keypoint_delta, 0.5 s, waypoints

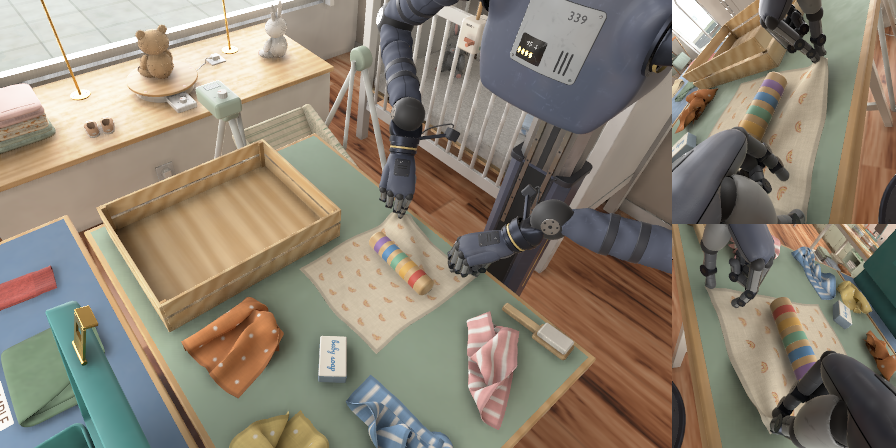R 175 763 771, 0 100 0, -14 0 -99, 0, tips 13 41 125, 17 52 126, 6 45 63, -10 43 56, -22 42 51. L 303 786 622, -4 100 1, 99 4 -15, 18, tips 15 -23 124, 15 -70 125, 7 -43 74, -10 -40 66, -22 -39 59. Base. Camera 1604, 2 72 69, 100 -3 0

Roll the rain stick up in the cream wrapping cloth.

R500500500501500505499500496t503515495i502485494m500500500r500500500l500500500 L500506500495499501504499499t500499500i500500500m500501499r500500500l500500500 B500500500
